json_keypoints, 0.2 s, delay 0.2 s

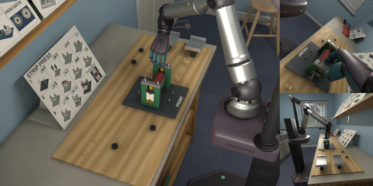R 458 -166 161, -2 1 -100, -6 100 1, 13, tips 15 34 124, 21 62 125, 4 62 125, -13 61 121, -27 60 109. Base. Camera 15 1202 1237, 28 -70 -66, -93 -38 0
{"arm": {"points": [459.8, -167.2, 281.2, 458.5, -182.6, 161.0, 456.6, -149.6, 161.4], "thumb": [15.2, 34.1, 123.7], "index": [21.1, 62.2, 125.2], "middle": [4.5, 62.1, 124.9], "ring": [-12.9, 61.1, 121.5], "little": [-27.4, 59.6, 109.1]}, "base": [0.0, 0.0, 0.000]}

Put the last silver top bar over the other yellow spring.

{"arm": {"points": [459.5, -167.1, 278.5, 457.9, -175.9, 158.4, 456.7, -155.9, 158.7], "thumb": [15.3, 43.0, 120.7], "index": [20.6, 55.9, 123.0], "middle": [4.4, 59.9, 124.1], "ring": [-12.9, 60.0, 121.5], "little": [-27.5, 59.9, 109.1]}}
